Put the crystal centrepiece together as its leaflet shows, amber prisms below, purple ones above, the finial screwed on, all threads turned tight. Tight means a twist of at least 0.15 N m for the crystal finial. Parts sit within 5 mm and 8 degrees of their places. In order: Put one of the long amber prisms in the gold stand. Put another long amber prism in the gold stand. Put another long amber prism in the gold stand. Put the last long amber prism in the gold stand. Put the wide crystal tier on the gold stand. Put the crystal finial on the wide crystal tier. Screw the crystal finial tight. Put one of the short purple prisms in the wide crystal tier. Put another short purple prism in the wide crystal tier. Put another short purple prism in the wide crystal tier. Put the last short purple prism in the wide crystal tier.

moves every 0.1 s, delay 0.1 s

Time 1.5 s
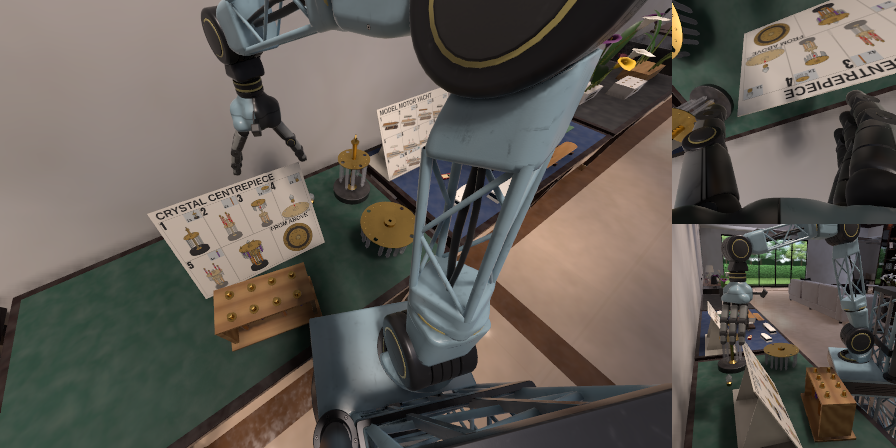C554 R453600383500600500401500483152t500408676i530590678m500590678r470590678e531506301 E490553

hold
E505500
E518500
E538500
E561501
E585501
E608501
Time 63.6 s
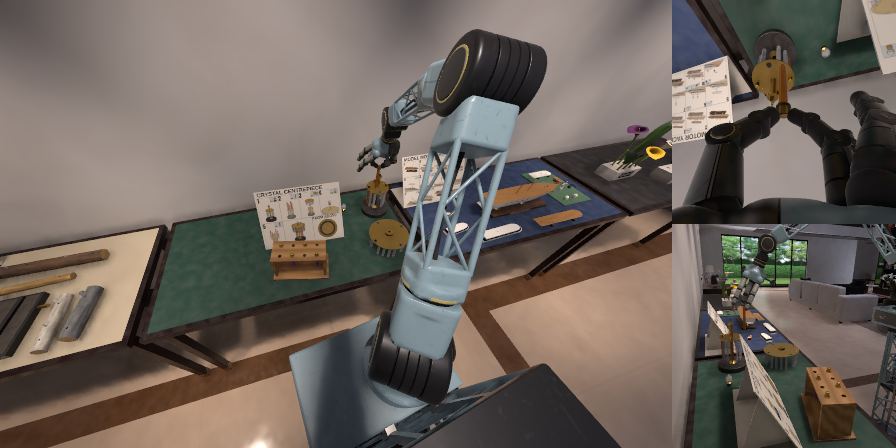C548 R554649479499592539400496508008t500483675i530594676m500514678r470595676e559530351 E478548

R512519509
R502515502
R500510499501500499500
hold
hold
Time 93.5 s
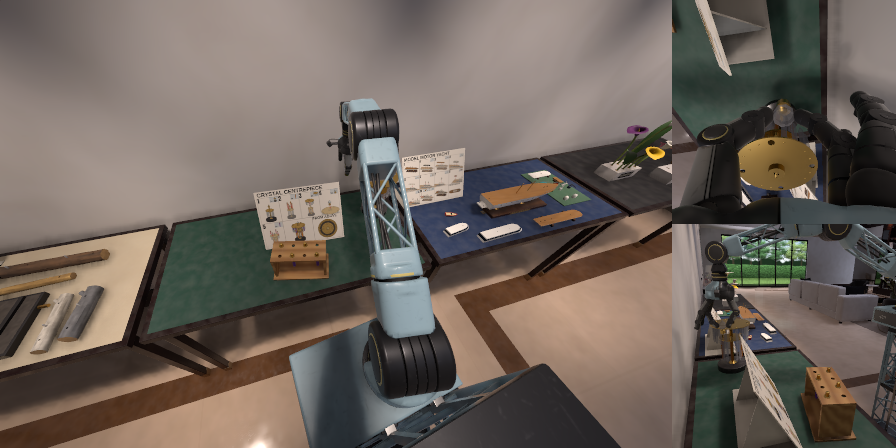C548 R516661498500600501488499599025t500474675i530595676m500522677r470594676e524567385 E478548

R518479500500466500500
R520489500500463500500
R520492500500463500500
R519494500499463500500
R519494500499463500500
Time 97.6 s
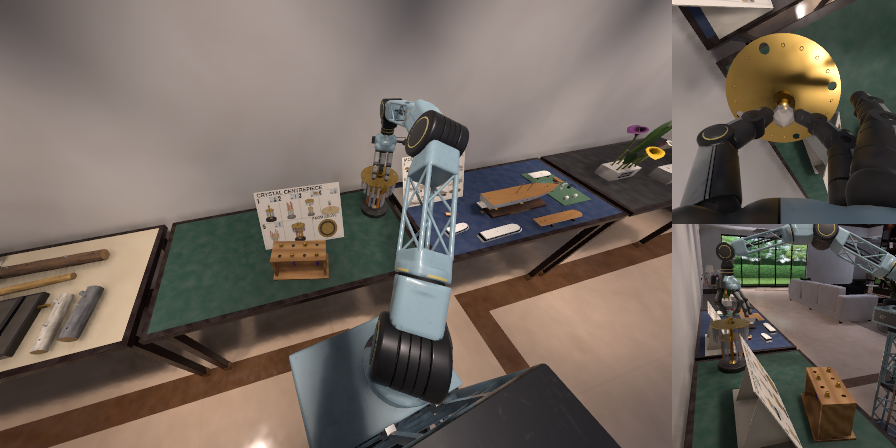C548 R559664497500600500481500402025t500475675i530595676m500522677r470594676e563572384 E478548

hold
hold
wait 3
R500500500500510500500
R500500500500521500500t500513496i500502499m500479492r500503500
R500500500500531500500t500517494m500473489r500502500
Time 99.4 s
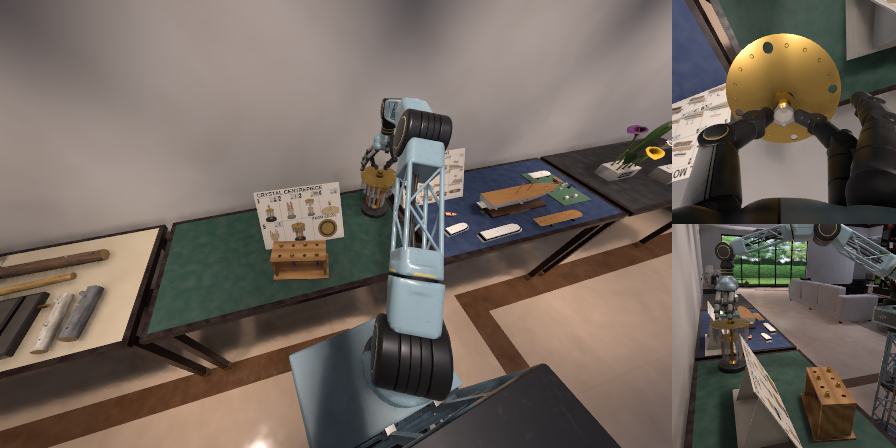C548 R558664498500600499404500529023t500475675i530595676m500522677r470595676e552569386 E478548

R501501501500545499500
R501501501500545499500
R502501501500546499500
R502501501500546500500
R502501501499545500500
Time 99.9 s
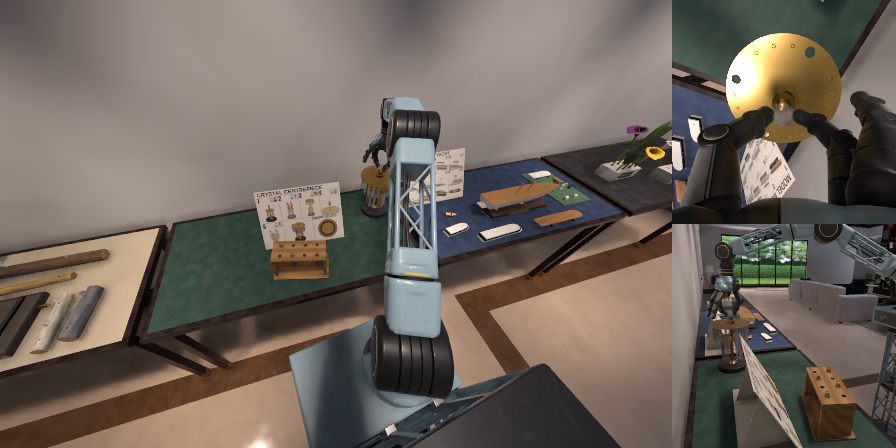C548 R559664498500600500459500591023t500475675i530595676m500522677r470595676e546569386 E478548

R502501501499545499500
R502501501500545499500
R503501500500545499500
R503501500500545499500
R503501500499546499500
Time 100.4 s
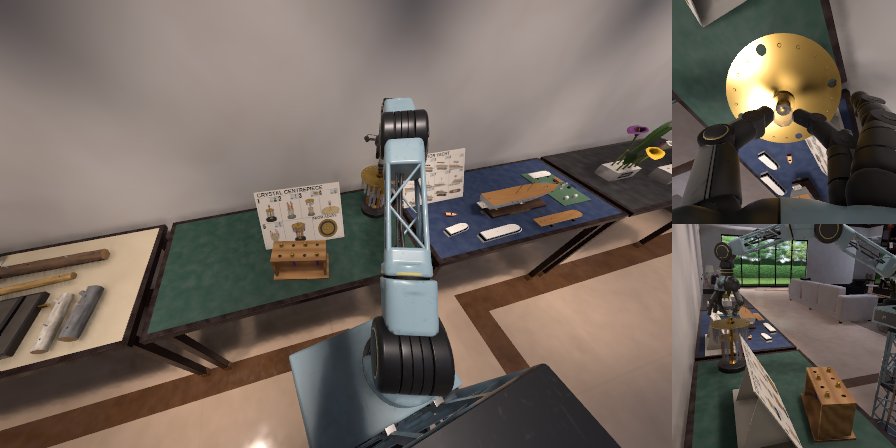C548 R559664498500600500540500592023t500475675i530595676m500521677r470595676e540570387 E478548

R503501499500546500500
R503501499500544500500
R502501499500543499500
R502502499499544499500
R502502499499544499500
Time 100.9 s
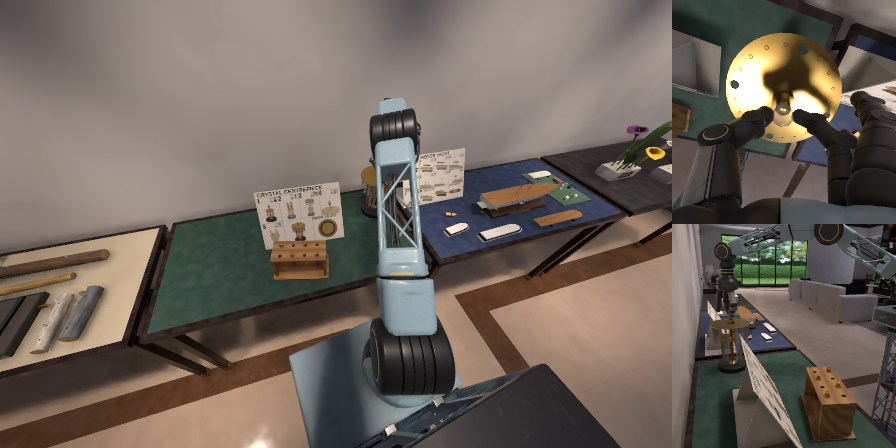C548 R559664497500600500595500532023t500474675i530595676m500521677r470595676e535570387 E478548

R502502499499543499500
R502502499500543499500
R502502499500544499500
R502502499499544499500
R502502499499543499500
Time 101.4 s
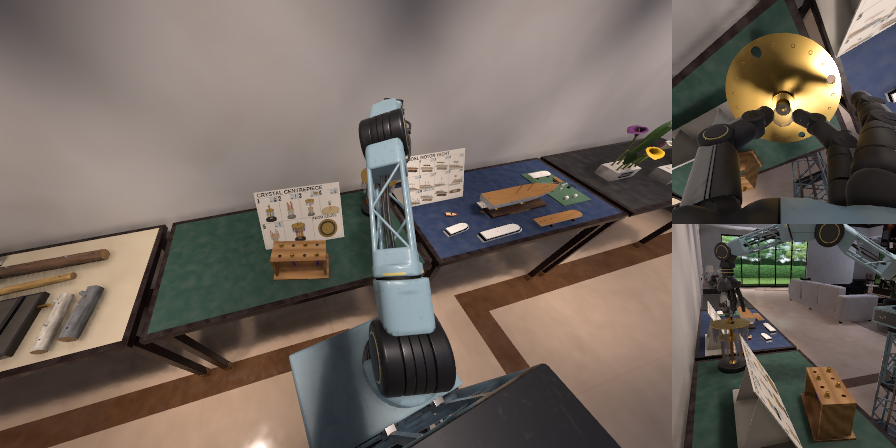C548 R559664497500600500592500460023t500474675i530595676m500521677r470595676e531572388 E478548

R502502499500543499500i500500501m500474489
R502502499500544499500
R502502500499544500500
R502502500499540500500
R502502500499535499500
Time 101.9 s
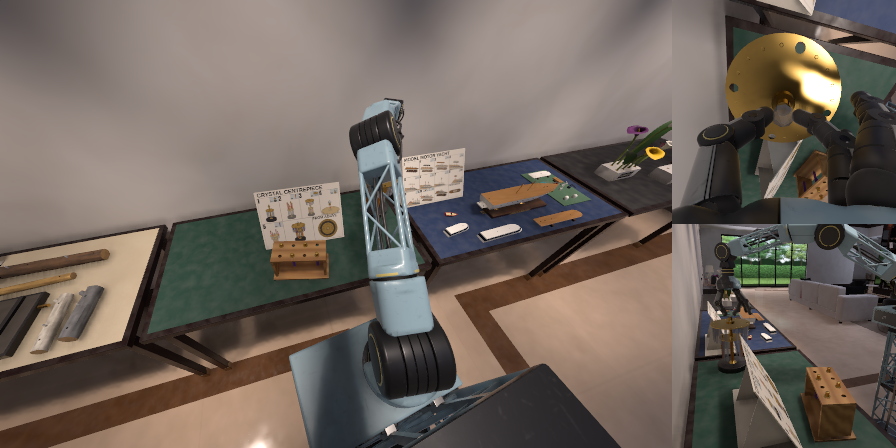C548 R558664497499600500527500404023t500475675i530595676m500521677r470595676e526574389 E478548

R502502499499524499500
hold
R502502500500502500500
hold
R500500500500500500500
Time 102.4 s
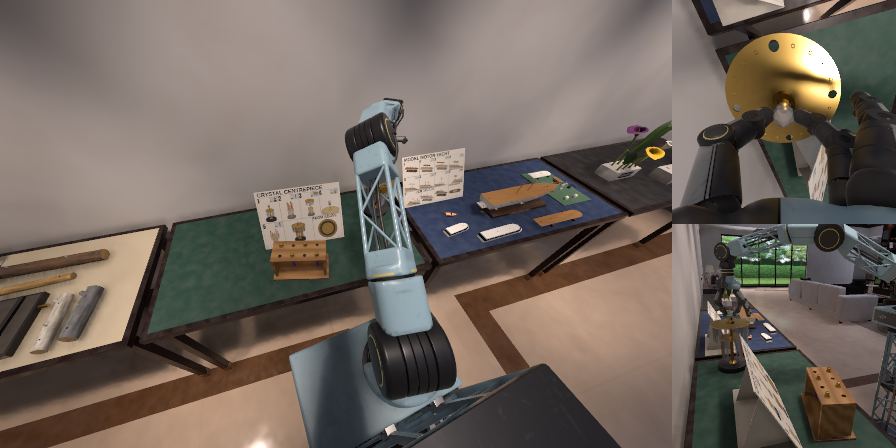C548 R558664497500600500498500400023t500475675i530595677m500521677r470595676e524575389 E478548

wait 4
R500500500500500500500
hold
hold
hold
R501501500500499500500t500511496m500483494
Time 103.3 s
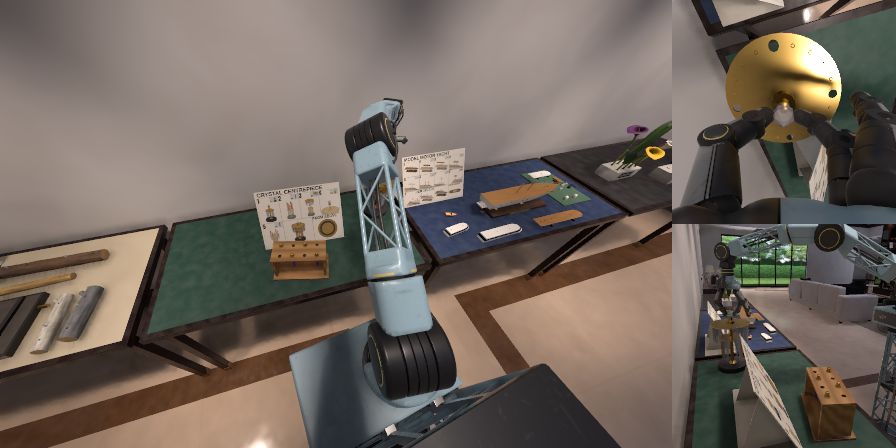C548 R558664497500600500498500400023t500475675i530595677m500521677r470595676e524575389 E478548

R502502499500498500500t500502499m500497499
R502502499499496500500t500499500m500501500
R502502500499493500500
R501502500500484500500t500499500m500501500
R500501499500474500500
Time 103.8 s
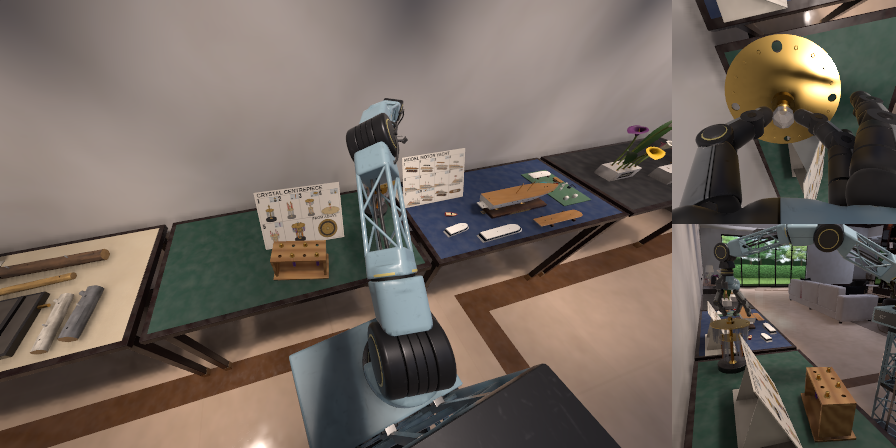C548 R559664497500600499507499400028t500473675i530595677m500524678r470595676e525575389 E478548

R500499499500465500500t500497500i500502499m500503500r500502499
R501500500500459501500t500497500
R501500500500456501500t500497500
R500500500501456501500t500499500
R500499500501456501500
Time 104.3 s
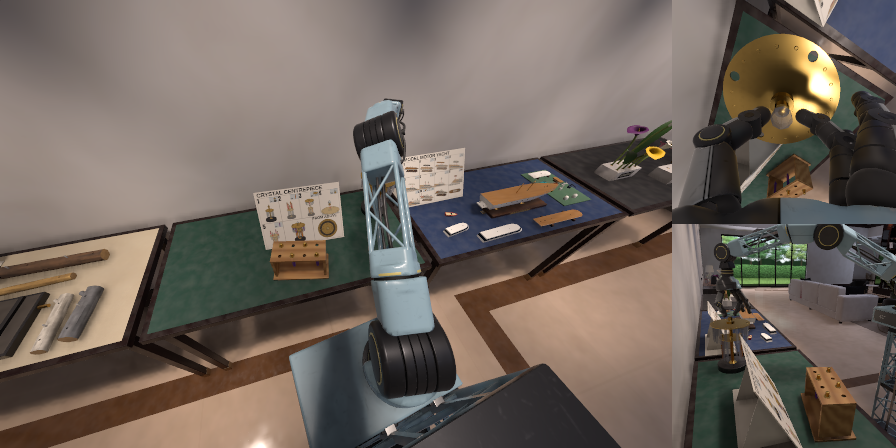C548 R559664497500600499576499435034t500469676i530596676m500527678r470596675e529573388 E478548

R501499500500456500500t500501500i500513493m500501500r500512494
R501500500500457500500i500517490r500520489
R500500500500457501500i500516490m500501500r500516490
R500499500500456501500i500512491m500501500r500512492
R501499500500456501500
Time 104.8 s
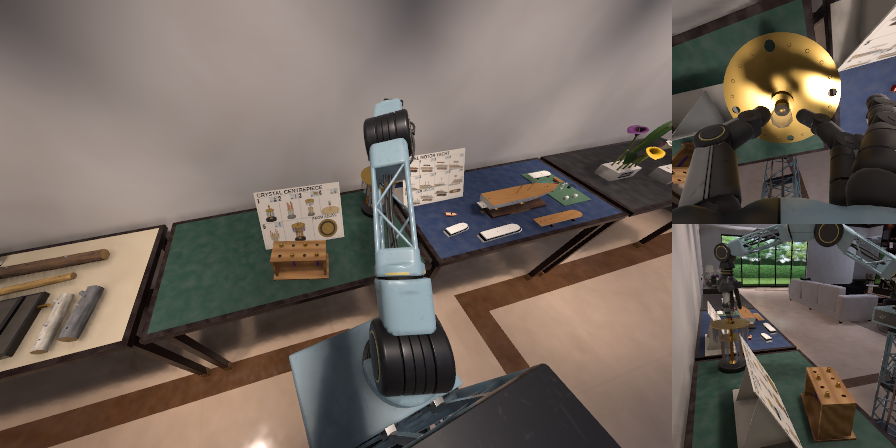C548 R559664497500600499599500511035t500470676i530614665m500528678r470615665e535571388 E478548

R500500501500457501500i500506496r500505496
R499500501501457501500
R500500500501456501500
R500499500500456500500
R500499501500457500500i500500499r500501499
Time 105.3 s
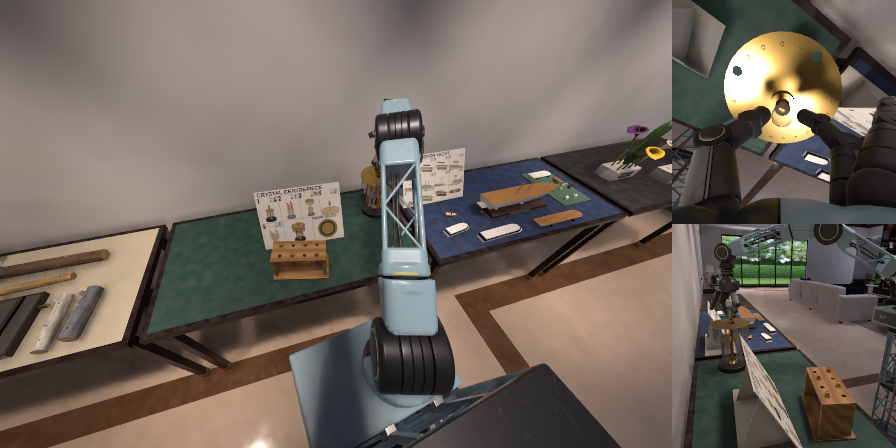C548 R559664498500600499560500580035t500470676i530620661m500528678r470619661e540570387 E478548

R499500501500457501500t500499500i500502498r500503498
R499499500500456501500
R500499500501456501500i500503498
R499500500501456501500i500502498r500502499
R499500500500457500500i500502498
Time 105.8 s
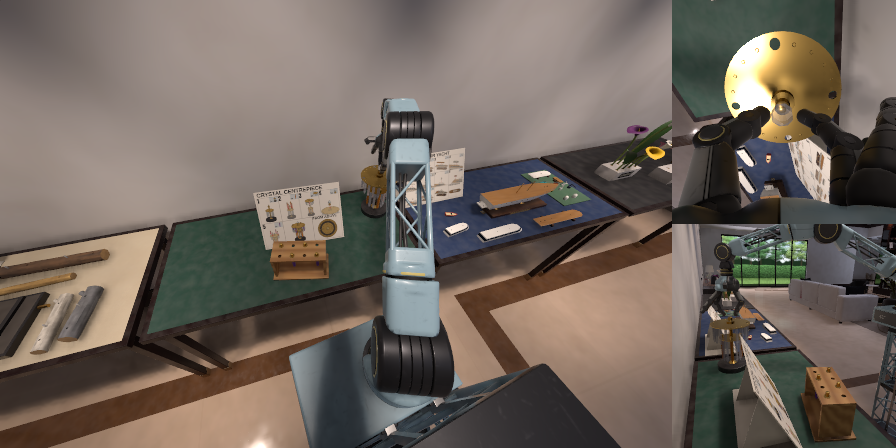C548 R559664498500600500482500598036t500469676i530624658m500528678r470623658e546569386 E478548

R499500500500457500500r500501499
R499500500500456500500i500503497r500501499
R500499499500456501500i500503497
R499499500500457501500
R499500500500457500500i500503497
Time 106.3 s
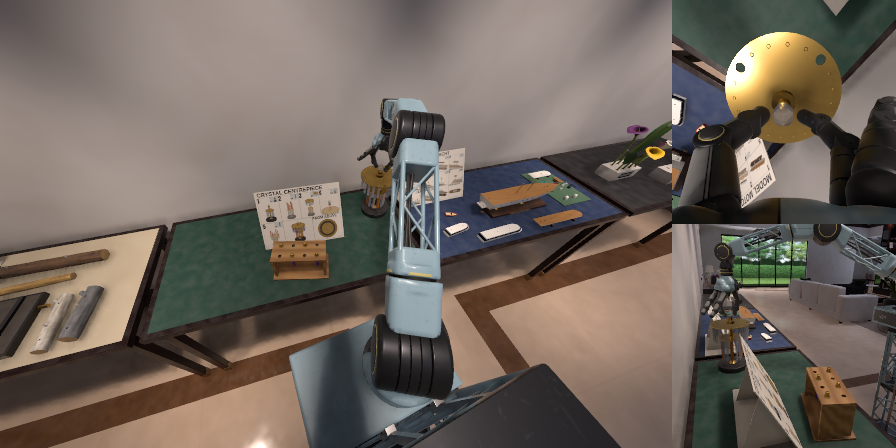C548 R559664498500600499416500555036t500469676i530619662m500528678r470624657e551570386 E478548

R499500500500456500500i500503497
R499500499500456501500i500503497
R500500499501457501500i500506494
R500500499501457501500i500507494
R499499499500457500500
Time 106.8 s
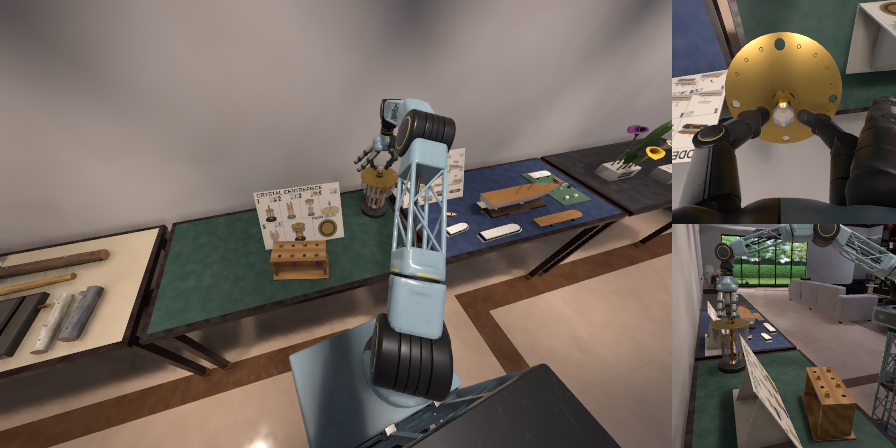C548 R558664498500600500403500476036t500469676i530619662m500528678r470625657e557570385 E478548

R499499499500456500500i500503497
R500500500500456501500i500503497
R501500499500457501500
R500500499500459501500i500505496
R500500499500463500500
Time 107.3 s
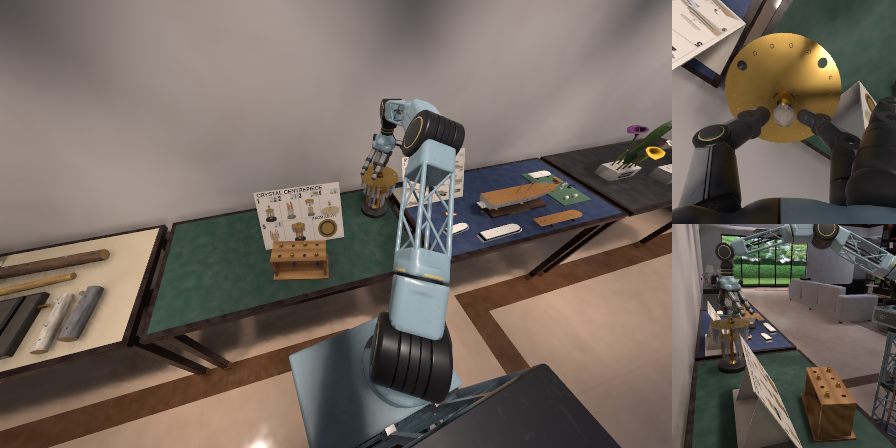C548 R558664497500600499450499414036t500469676i530622660m500528678r470625657e562571385 E478548

R500500500501472500500i500503497
R500500500500486500500
hold
hold
hold
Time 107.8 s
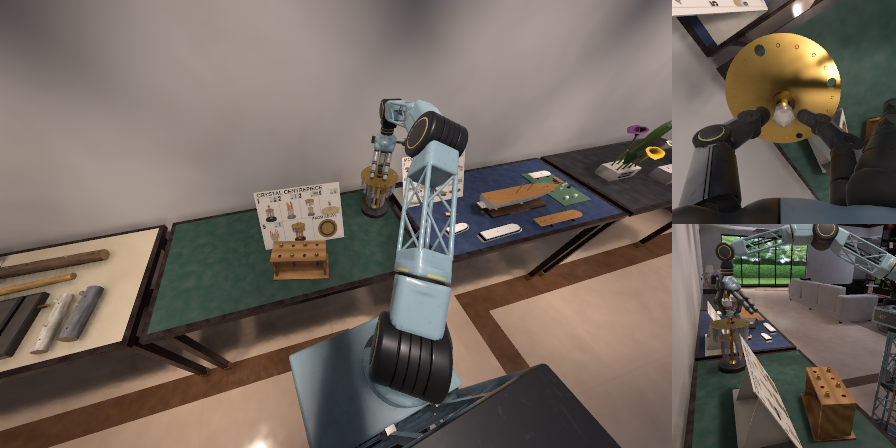C548 R558664497500600499474499404036t500469676i530625657m500528678r470625657e563572384 E478548

R500499500501504500500t500503500m500497500
R499500500500510500500t500506500m500494500
R499500500500519500500t500509500m500491500
R499501500500529500500t500511500m500490500
R500500500500537500500t500502499i500499501m500495498r500499501
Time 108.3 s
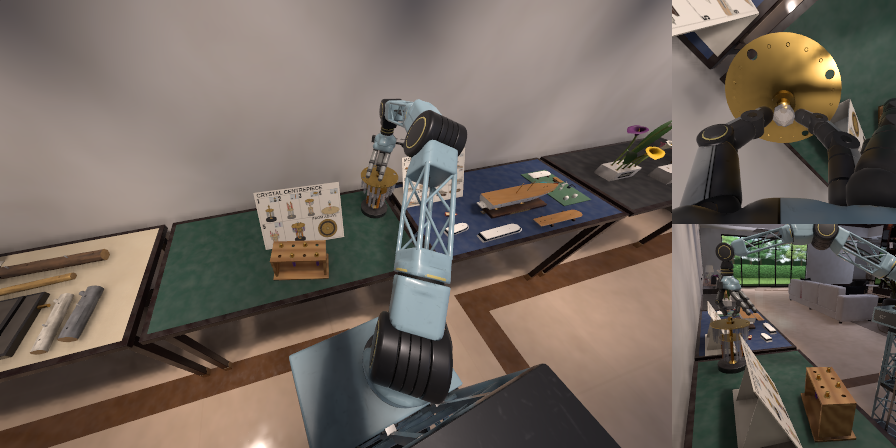C548 R558664497500600500454500411027t500474676i530625657m500524678r470625657e562572384 E478548

R500500500500541500500t500508496i500494506m500484493r500494505
R500501500499543499500t500515493i500493506m500474488r500493506
R500500500499545499500t500517493i500493506m500473488r500492506
R500499501500545500500t500519493i500492506m500472488r500492506
R500499501500545500500i500492506r500492506
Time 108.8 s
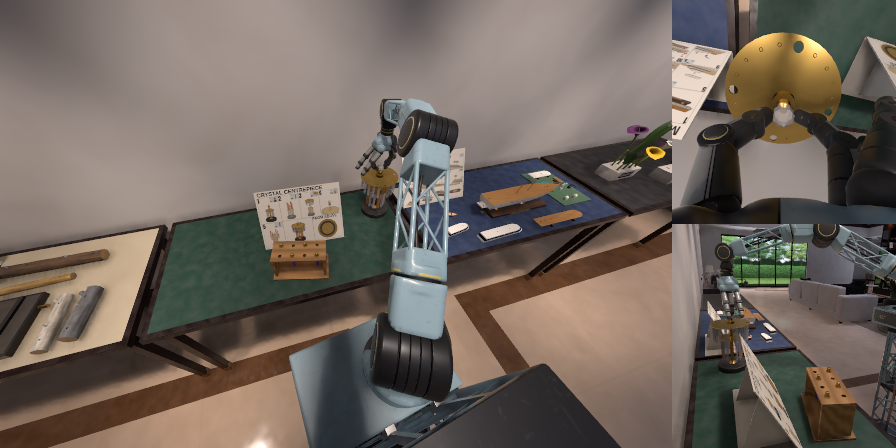C548 R558664497500600499402500478024t500475675i530617664m500522677r470616664e556570385 E478548

R500499501500545499500i500492506r500492505
R501500501500545499500i500492505r500492505
R501500500500545499500i500492505r500492505
R501500501500545500500r500492505
R501500501500546499500i500494503r500492505
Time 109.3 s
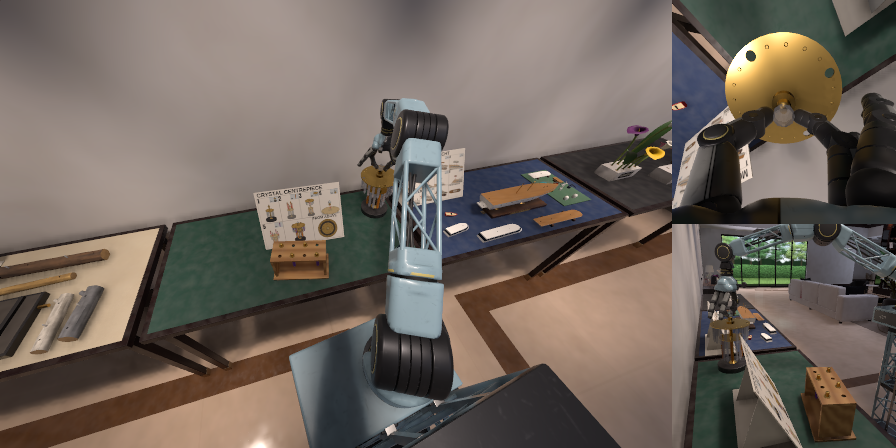C548 R559664498500600500419500558024t500475675i530605672m500522677r470604672e551570386 E478548

R501500500500546499500
R501500501499545499500i500495502r500496502
R501500501499545500500i500495502
R501500500500545500500i500495502
R501500500500545499500
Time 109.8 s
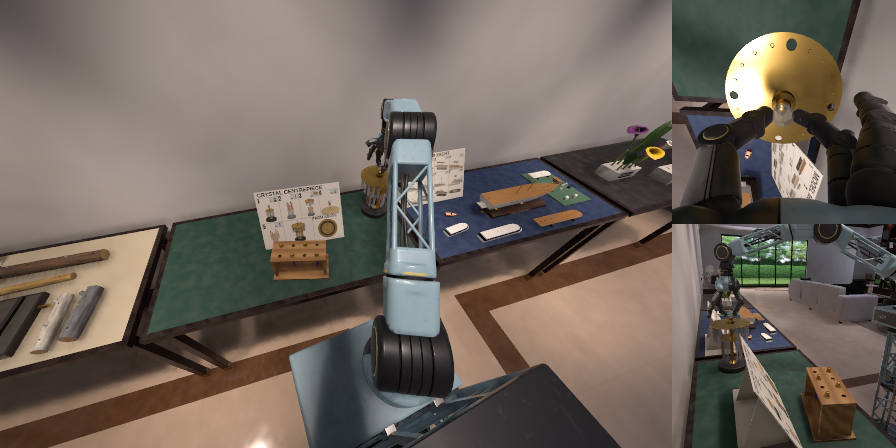C548 R559664498500600499490500600024t500475675i530597675m500521677r470597676e545569386 E478548

R501500500500545499500i500497501r500498500
R501500500499545499500
R501500500499546499500
R502501500500546499500
R501501500500545499500
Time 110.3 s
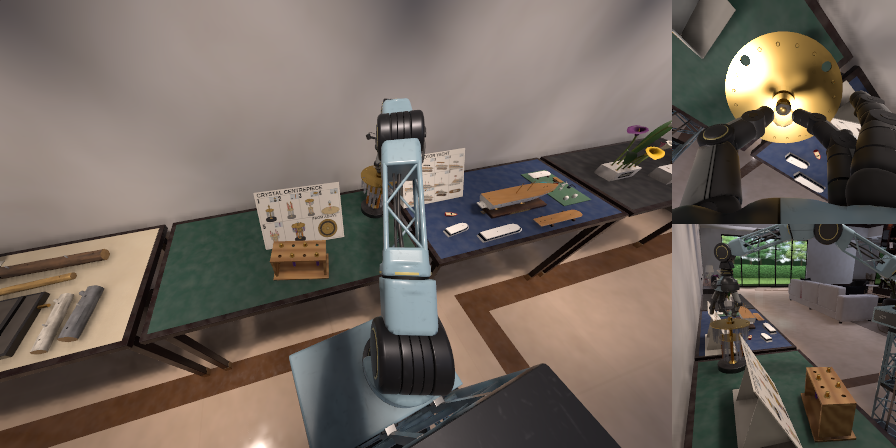C548 R559664497500600499568500573024t500474675i530594676m500521677r470595676e539570387 E478548

R502501500500544500500
R501501500500544500500
R501501500500543499500
R501501500499543499500
R501501500499543499500
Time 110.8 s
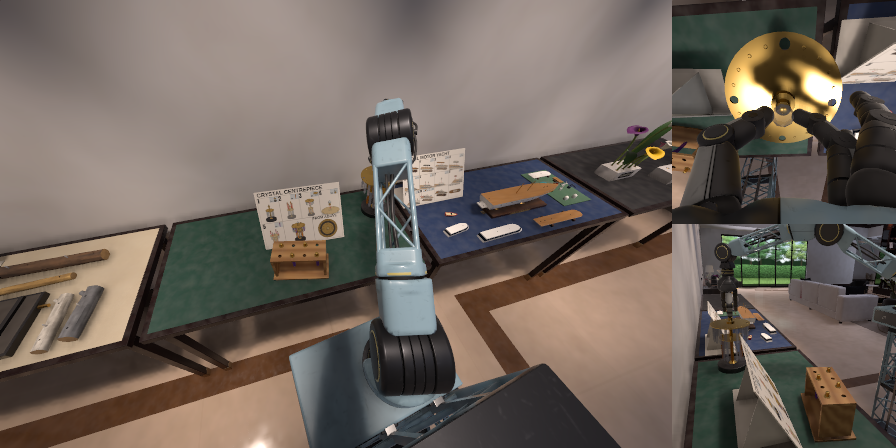C548 R559664497500600499600500500024t500474675i530594676m500521677r470595676e534571388 E478548

R502501500500544499500
R501501500500544499500
R501501500500544500500
R502501500500543500500
R502501500499543499500
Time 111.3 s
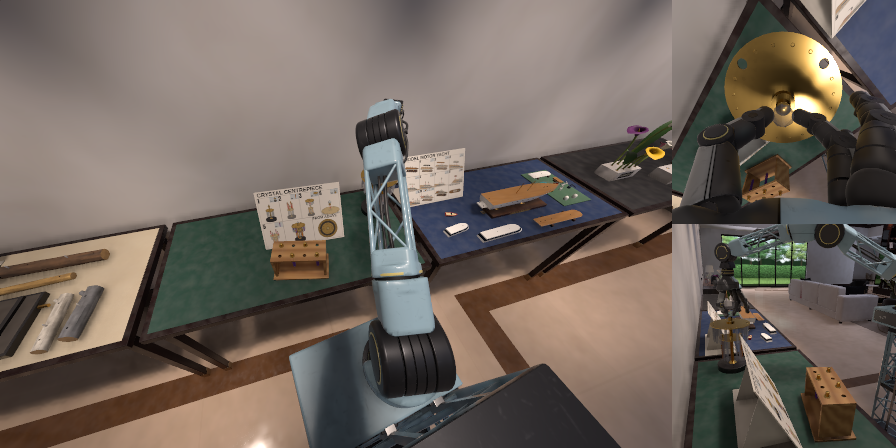C548 R558664497500600500569500428024t500474675i530594676m500521677r470595676e529572388 E478548

R502501500499543499500
R502501500499542499500
R502501500500539499500
R502501500500531499500
R502501500500517500500
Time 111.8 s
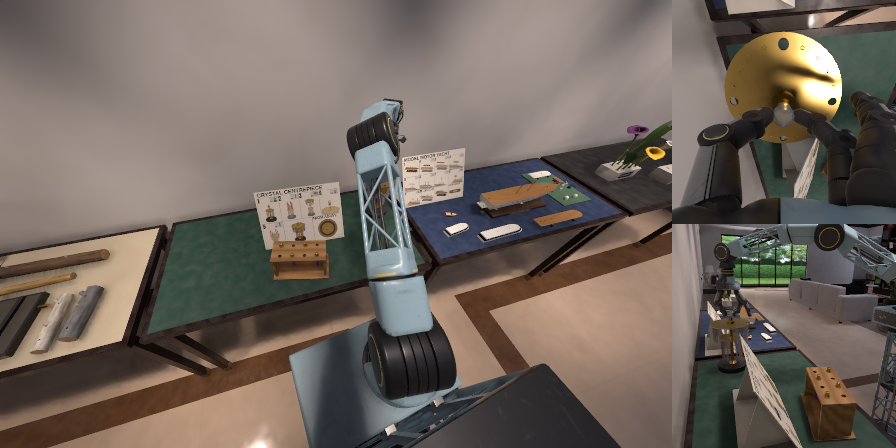C548 R558664497500600500504500400023t500475675i530594676m500521677r470595676e524575389 E478548

hold
hold
R500500500500500500500
hold
hold
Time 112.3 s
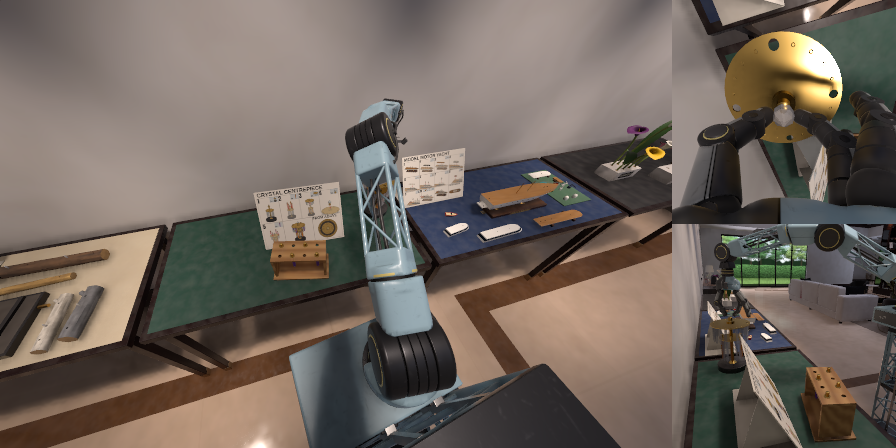C548 R558664497500600500498500400024t500475675i530594676m500522677r470595676e524575389 E478548

hold
hold
R500500500500500500500
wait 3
R501501499500498500500t500511496m500483494
R502501499499496500500t500502499m500497499
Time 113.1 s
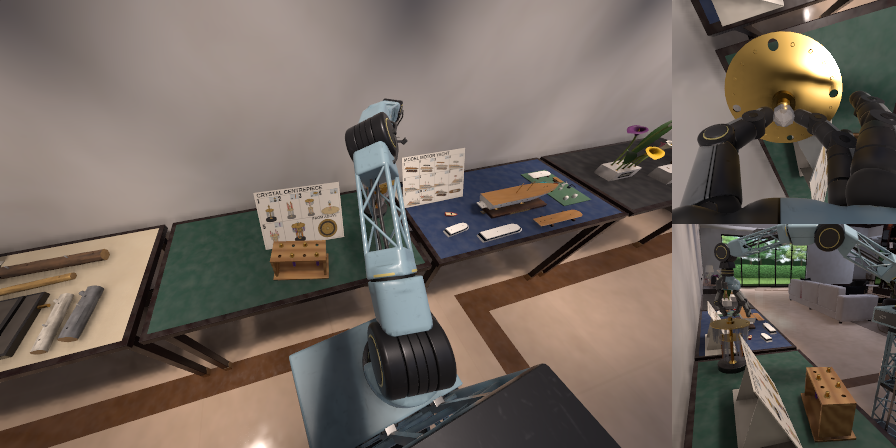C548 R558664497500600500498500400024t500475675i530594676m500522677r470595676e524575389 E478548

R502501499499495500500t500499500m500501500
R502501499500493500500
R501501499500484500500t500499500
R500501499500473500500m500501500
R500501500500464500500t500497500i500502499m500504500r500502499
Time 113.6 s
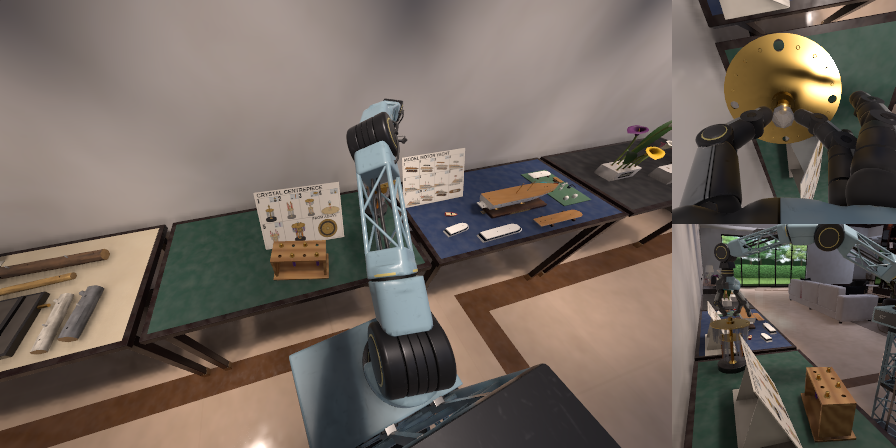C548 R558664497500600499517499401028t500472676i530594676m500523678r470595676e526574389 E478548

R501500499500459501500t500497500m500504500
R501499499500457501500
R500499500501456501500m500501500
R500499501501456500500
R500499500500456500500t500501500i500512494m500501500r500512494
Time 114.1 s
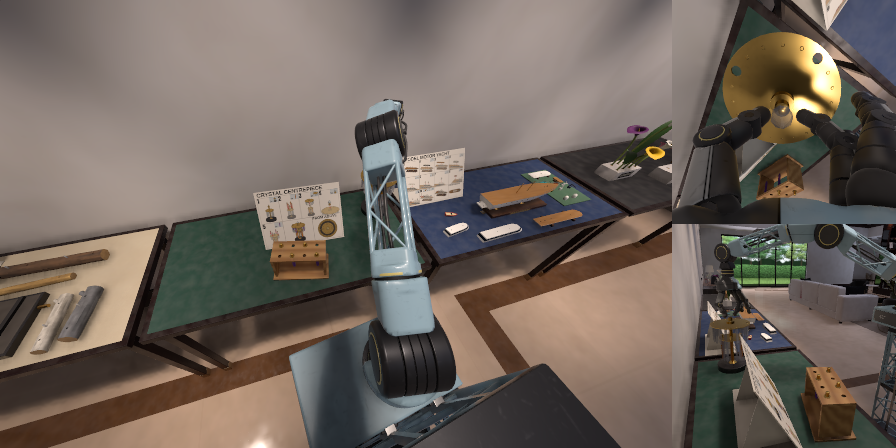C548 R559665497500600500581500442035t500469676i530596675m500527678r470597675e531572388 E478548

R500500500500457501500i500520489r500516491
R501500500500457501500r500520487
R500500500500456501500t500499500i500515490r500516488
R500500501500456501500t500499500i500510492r500510493
R500500501500456501500i500508494r500505496
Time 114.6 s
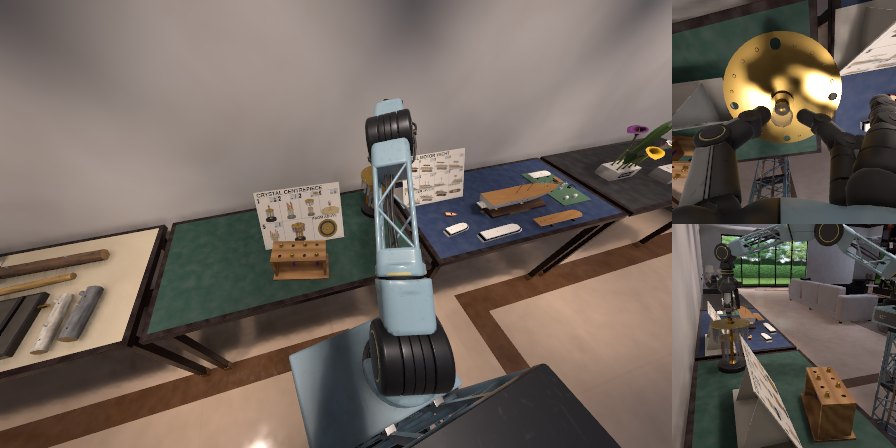C548 R559665497500600499598500520035t500470676i530618663m500528678r470619661e537571387 E478548

R500499501501457501500i500505496r500504497
R499499500501457501500
R499499500501456500500i500501499
R500500501500456500500
R500499500500457500500
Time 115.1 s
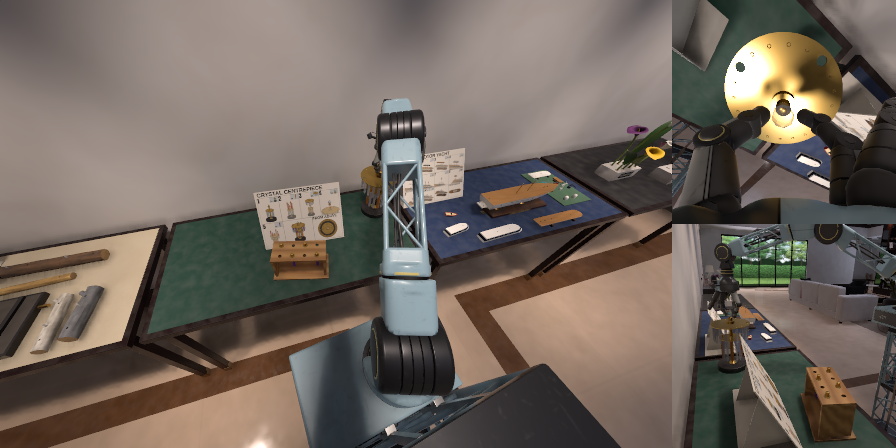C548 R559665498500600500552500585036t500469676i530624658m500528678r470624657e542570387 E478548

R500500500500457501500i500502498
R499499500500456501500i500503497
R499500500500456500500
R499500500500457500500
R499499500500457501500i500504496
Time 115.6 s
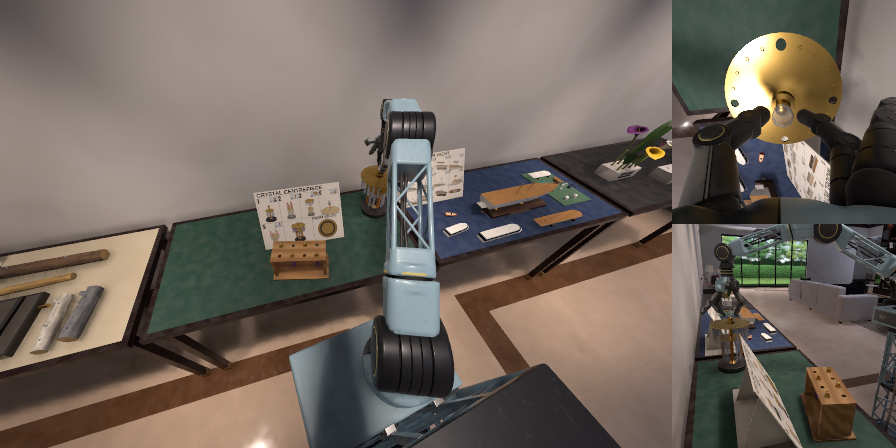C548 R558665498501600499474501597036t500469676i530622659m500528678r470624657e547570386 E478548

R500500500500456501500
R500500500500456501500
R499500500500457500500
R499499500501457500500
R499500499501456501500
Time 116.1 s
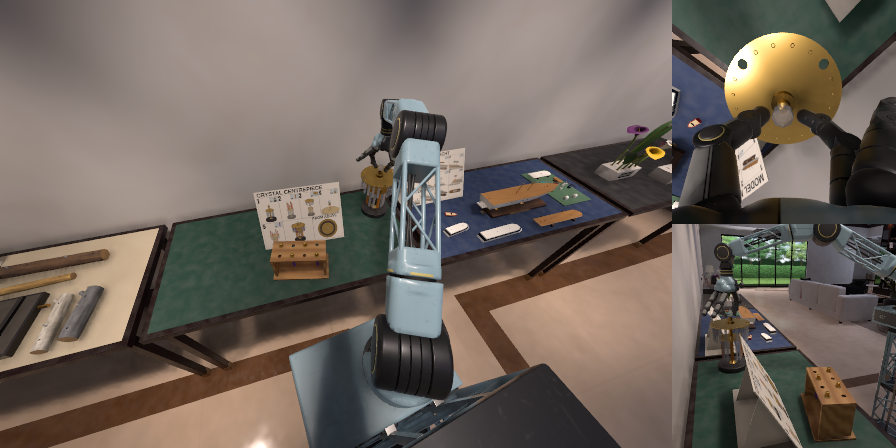C548 R558665498500600499416501554036t500469676i530622659m500528678r470624657e552570386 E478548

R500499499500456501500
R500499499500457500500
R499500500500457500500
R500500499500457501500
R500500499500456501500
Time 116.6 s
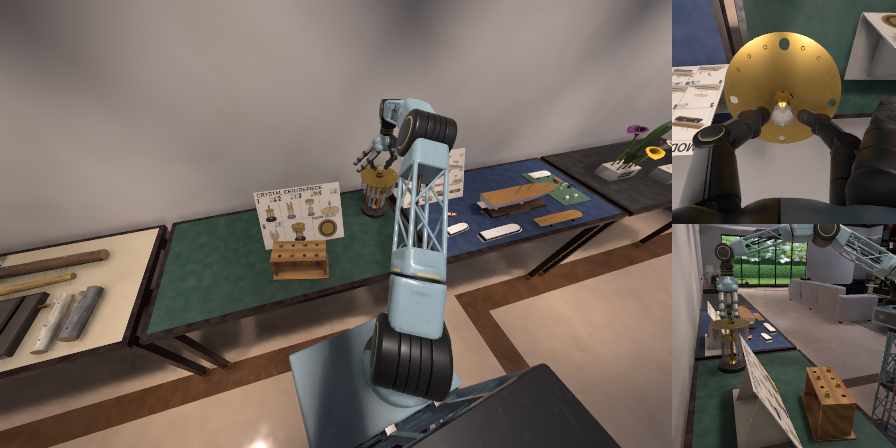C548 R558665497500600499405500468036t500469676i530622659m500528678r470624657e558571385 E478548

R501500499501456500500
R500500499501456500500
R499499499500459501500
R500500500500463501500
R500500500500472500500
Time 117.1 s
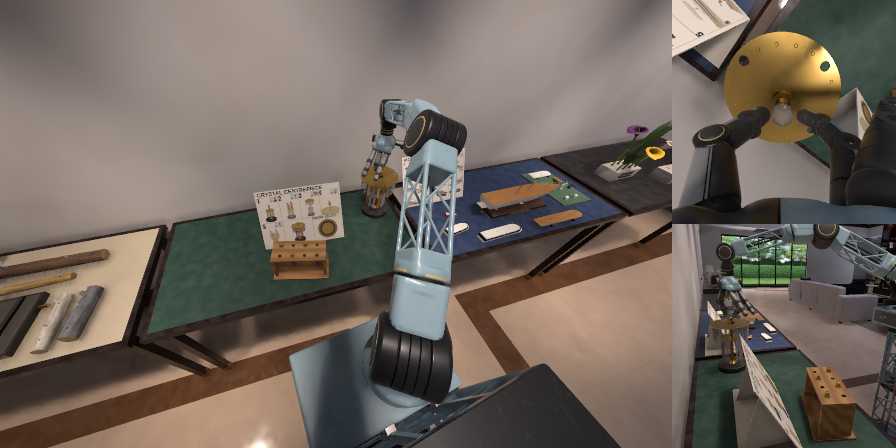C548 R558664497500600499457499410036t500469676i530622659m500528678r470624657e563572384 E478548

R500500499500487500500
R500500499500497500500
R500500500
hold
R500500500500502500500t500503500i500503498m500497500
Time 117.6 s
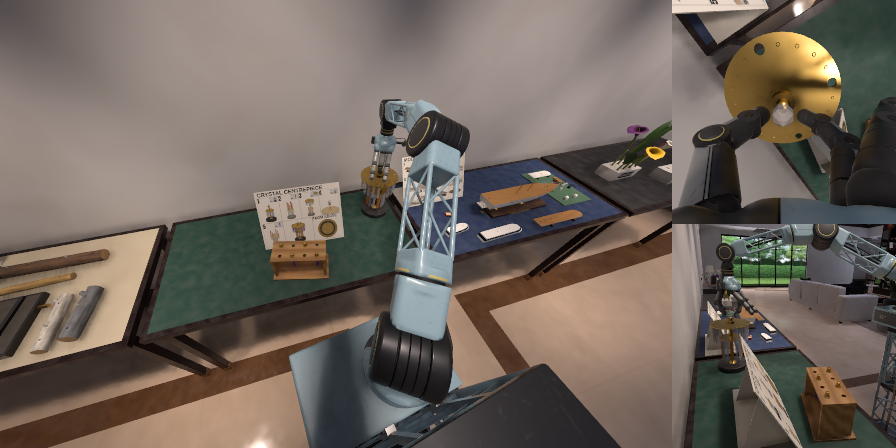C548 R558665497500600499475500403036t500469676i530622659m500528678r470624657e564572384 E478548

R500500500500506500500t500506500m500494500
R500500500500513500500t500509500m500491500
R499500500500523500500t500511500m500490500
R500500500500532500500t500503499i500499501m500494498r500499501
R500500500500539500500t500509496i500494505m500484493r500493506
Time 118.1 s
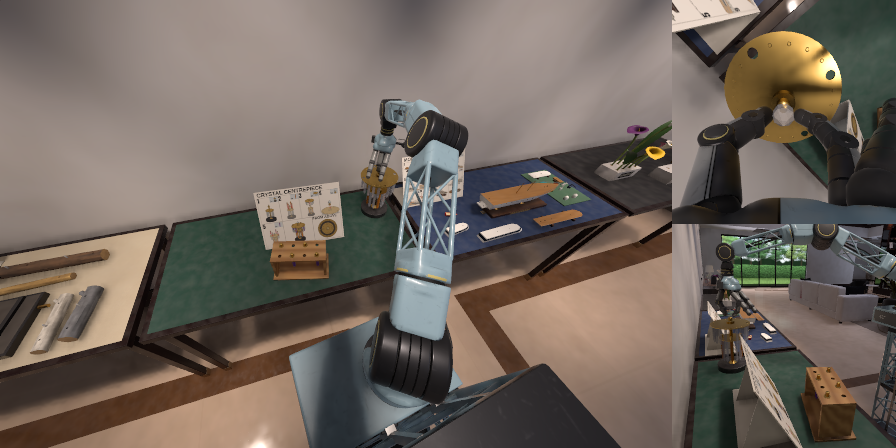C548 R558664497500600500451500413026t500474677i530624657m500523679r470624657e562571384 E478548

R499501500499542499500t500516492i500493506m500474487
R500500500499543499500t500518493i500492506m500474488r500492506
R500500500500544500500t500520493i500492506m500473488r500492506
R500499500500544500500i500492506r500492506
R500499500500545499500i500492505r500492505
